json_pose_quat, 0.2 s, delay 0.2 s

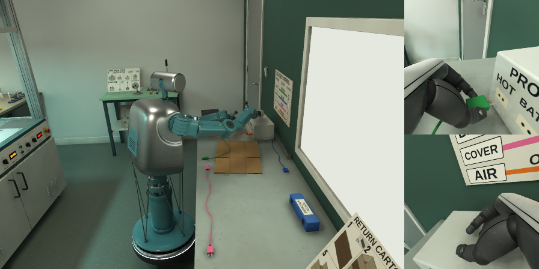R 807 -20 147, 28 80 -53, 94 -34 0, 12, tips 15 28 124, 15 66 126, 6 43 74. L 743 85 55, 64 -27 -72, -44 -90 -5, 9, tips 17 -31 124, 16 -65 125, 6 -46 62. Base. Camera -503 -1580 867, 44 81 -39, 87 -50 -5
{"right": {"position": [0.807, -0.020, 0.147], "rotation": [0.280, -0.716, -0.503, -0.395], "gripper": 0.012, "thumb": [0.015, 0.028, 0.124], "index": [0.015, 0.066, 0.126], "middle": [0.006, 0.043, 0.074]}, "left": {"position": [0.743, 0.085, 0.055], "rotation": [0.061, 0.902, -0.218, 0.369], "gripper": 0.009, "thumb": [0.017, -0.031, 0.124], "index": [0.016, -0.065, 0.125], "middle": [0.006, -0.046, 0.062]}, "base": [0.000, 0.000, 0.000]}

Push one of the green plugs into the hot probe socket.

{"right": {"position": [0.808, -0.021, 0.141], "thumb": [0.015, 0.027, 0.124], "middle": [0.006, 0.044, 0.075]}, "left": {"position": [0.750, 0.082, 0.056], "rotation": [0.067, 0.902, -0.208, 0.372], "gripper": 0.000, "thumb": [0.018, -0.047, 0.120], "index": [0.018, -0.048, 0.121]}}
